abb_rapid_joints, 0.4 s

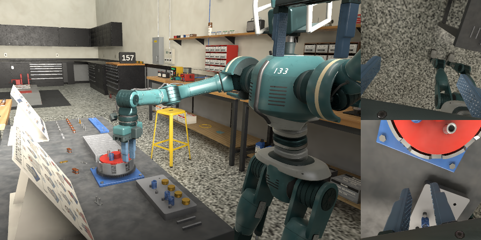R joints 72 30 -69 74 71 -96 94, 559 -191 988, 1 0 -100, -81 -58 -1, 28. L joints -22 137 35 67 130 -108 8, 435 408 1361, 0 0 -100, 0 -100 0, 110. Torso joints 475. Base. Camera 836 738 1355, -45 -86 -23, -89 46 1
T_ROB_R: MoveAbsJ [71.7,30.1,-69.1,73.8,71.5,-95.8,94.3], vmax, fine, tool0;
T_ROB_R: g_MoveTo 27.7;
T_ROB_L: MoveAbsJ [-22.2,137.4,35.1,67.1,129.8,-108.2,7.7], vmax, fine, tool0;
T_ROB_L: g_MoveTo 110.0;
Set_torso [475.3];
Set_base [0.0,0.0,0.0];

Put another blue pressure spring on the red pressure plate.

T_ROB_R: MoveAbsJ [69.9,23.9,-73.2,81.5,70.8,-95.2,87.3], vmax, fine, tool0;
T_ROB_L: MoveAbsJ [-22.1,137.3,35.0,67.5,129.8,-108.0,7.8], vmax, fine, tool0;
Set_torso [476.8];
Set_base [-0.1,0.0,0.0];
